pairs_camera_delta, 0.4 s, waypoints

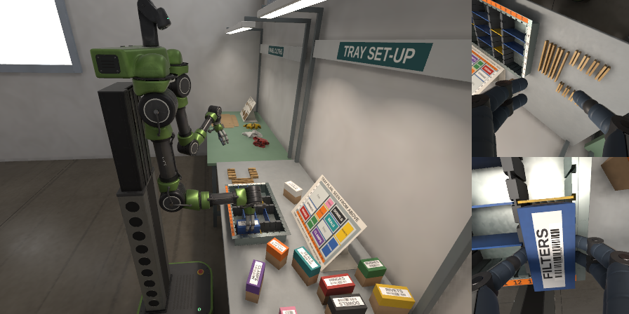R 62 341 1185, -3 90 44, 12 44 -89, 52, tips 0 -34 145, 12 35 146, -12 35 146. L -82 -103 1664, 37 93 4, -30 7 95, 59, tips 0 39 145, 12 -38 147, -12 -38 146. Base. Camera 1791, 2 -89 -45

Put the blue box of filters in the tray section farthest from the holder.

R: position x=+0 y=+3 z=+2 rotation rx=+0.0 ry=+0.0 rz=-0.1 grip=+8 thumb thumb_x=+0 thumb_y=-3 thumb_z=+0 index index_x=+0 index_y=+4 index_z=+0 middle middle_x=+0 middle_y=+4 middle_z=+0 | L: position x=+0 y=+0 z=+0 grip=+1 thumb thumb_x=+0 thumb_y=+0 thumb_z=+0 index index_x=+0 index_y=+0 index_z=+0 middle middle_x=+0 middle_y=+0 middle_z=+0 | base forward=+0 left=+0 turn_left=+0.0
